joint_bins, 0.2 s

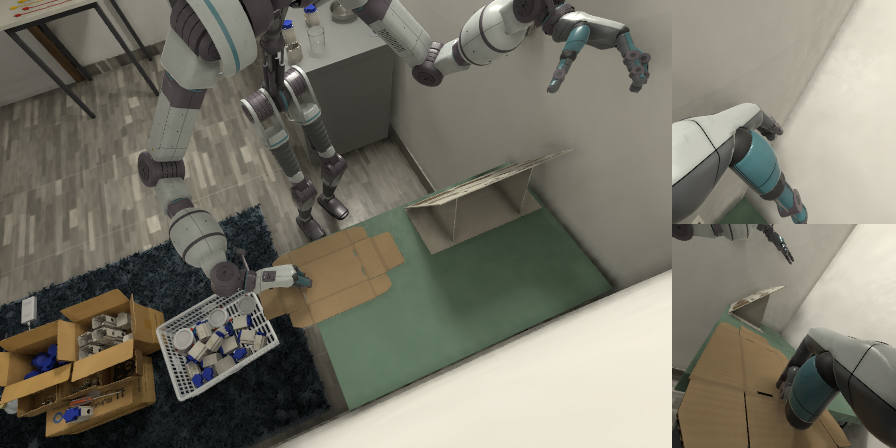R joints -2 38 13 98 110 -53 -83, 519 -398 776, 39 40 -83, 56 61 56, 0, tips 30 53 100, 26 58 153, 8 55 93. L joints 48 27 5 116 42 -62 61, 785 274 1282, 56 -74 -37, -83 -49 -26, 119, tips 21 13 152, 30 -130 154, 6 -130 154. Torso joints 515. Base. Camera 883 -480 1820, -39 25 -89, 67 74 -9

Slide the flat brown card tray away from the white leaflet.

111 123 136 142 128 130 126 0 128 128 128 128 128 128 128 128 128 128 128 128 128 128 128 128 255 128 128 128 128 128 128 128 128 128 128 128 128 128
